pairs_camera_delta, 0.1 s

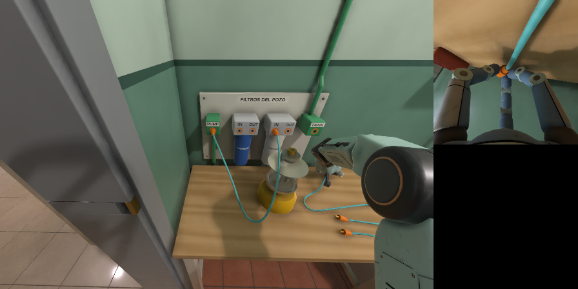R 536 124 698, 57 40 72, -56 -46 69, 11, tips 0 -19 145, 5 8 146, -9 7 147. Base. Camera 523, 0 -82 -57

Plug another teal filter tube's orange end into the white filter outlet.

position x=-4 y=-25 z=-33 rotation rx=+1.0 ry=+0.4 rz=-1.5 grip=-11 thumb thumb_x=+0 thumb_y=+12 thumb_z=-5 index index_x=-2 index_y=-9 index_z=-3 middle middle_x=+2 middle_y=-5 middle_z=-1 | base forward=+0 left=+0 turn_left=+0.0
